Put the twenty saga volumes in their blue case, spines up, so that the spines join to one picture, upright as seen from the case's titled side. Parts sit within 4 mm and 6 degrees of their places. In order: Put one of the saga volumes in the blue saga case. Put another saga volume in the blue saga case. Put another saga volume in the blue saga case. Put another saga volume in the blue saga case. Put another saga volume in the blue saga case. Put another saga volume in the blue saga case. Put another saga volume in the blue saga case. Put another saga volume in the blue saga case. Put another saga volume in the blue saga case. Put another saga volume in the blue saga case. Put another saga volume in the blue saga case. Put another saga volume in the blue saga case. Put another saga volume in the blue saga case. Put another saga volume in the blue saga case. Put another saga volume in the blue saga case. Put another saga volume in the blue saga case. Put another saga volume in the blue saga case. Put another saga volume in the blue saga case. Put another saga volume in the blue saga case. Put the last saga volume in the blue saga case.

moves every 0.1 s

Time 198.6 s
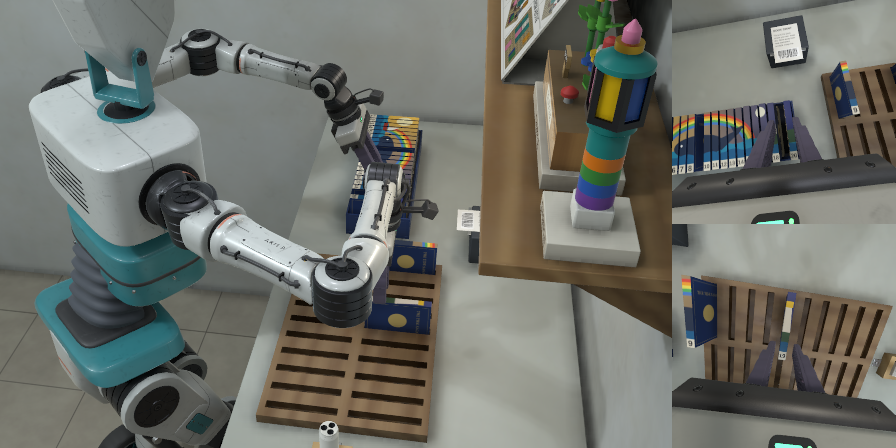C538 R513767541500600500485500401032e495697468 L517759622544589494486500401032e418694656

L506506436498501493500
L504509437499500493500
L503511444499500494500
L503510454499500495500
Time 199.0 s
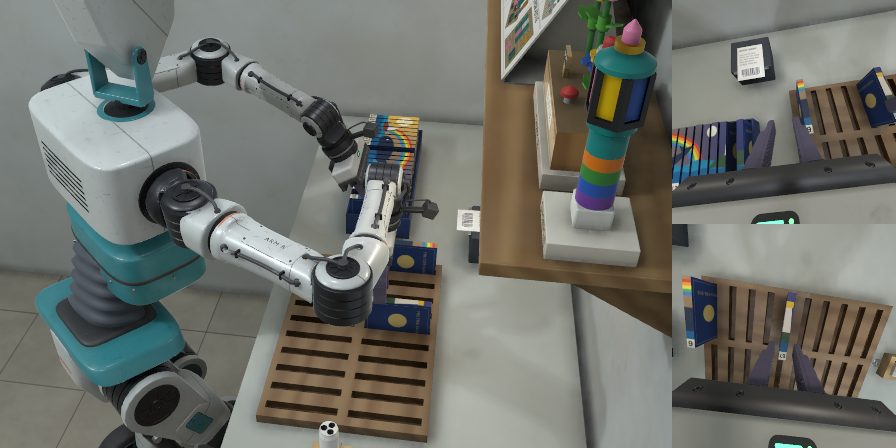C538 R513767541500600500485500401032e496696468 L519763596553584493485501401032e425696647

L503508469499500497500e509504482
L502505481499500498500e505502490
L501502492e502501496
L500500497e500499499
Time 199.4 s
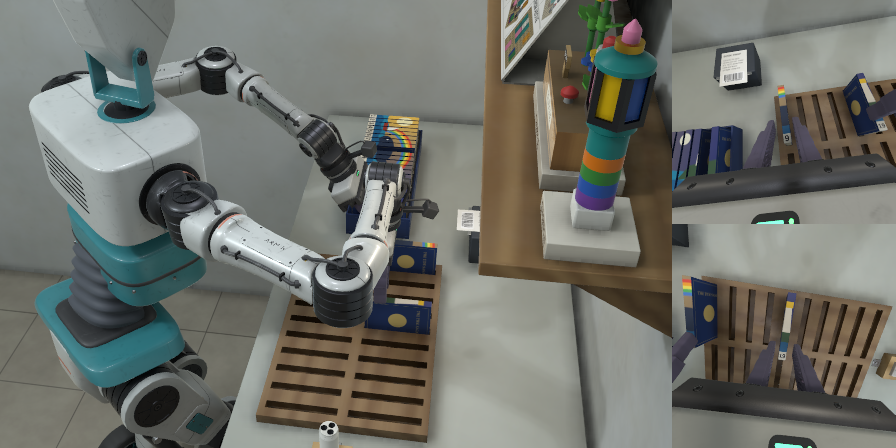C538 R513766541500600500485500401032e495697468 L520765586556582492486500401032e428697642

hold
hold
R500505500 L502505500
R500511500 L504512500
